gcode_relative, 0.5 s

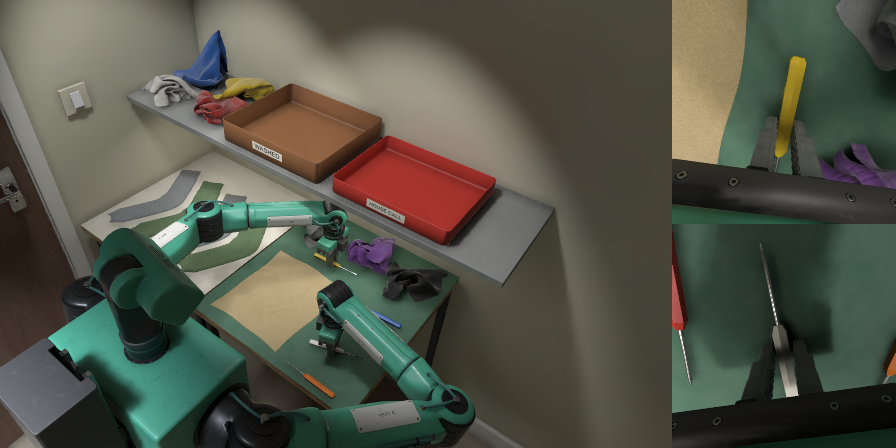R 482 -117 793, 0 0 -100, -95 -30 0, 20. L 743 86 794, 0 0 -100, 100 8 0, 15. Base. Camera -193 -590 1960, 61 44 -66, 60 -80 3

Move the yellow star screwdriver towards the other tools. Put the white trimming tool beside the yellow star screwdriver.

T1 G91 G1 X-0.8 Y0.0 Z0.4 A0.1 B0.1 C0.0 S10.4
T2 G91 G1 X0.0 Y0.0 Z0.0 A0.0 B0.1 C0.0 S10.2
